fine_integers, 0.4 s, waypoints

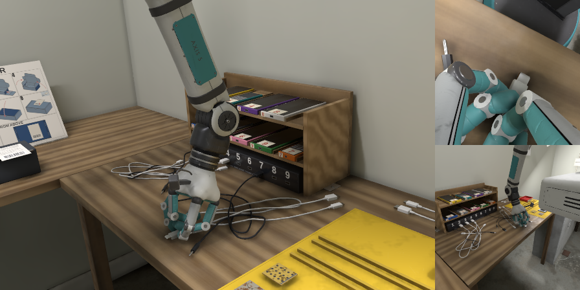R 440 -81 -3, -45 -5 -89, 29 93 -20, 13, tips 0 -11 132, -21 7 91, 11 16 131, 13 1 116, 10 -10 115. Base. Camera 159 -779 459, 45 82 -34, 86 -50 -7
43952,-8099,-325,-4672,-26395,1804,1322,0,-1145,13162,-2084,689,9122,1092,1593,13089,1305,59,11626,1036,-1018,11532,0,0,0

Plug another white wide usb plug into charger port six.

43945,-8118,1184,-4670,-26399,1803,43,0,-445,12642,-2008,673,9334,687,949,12625,1239,-563,11106,1276,-484,11044,1,-3,0
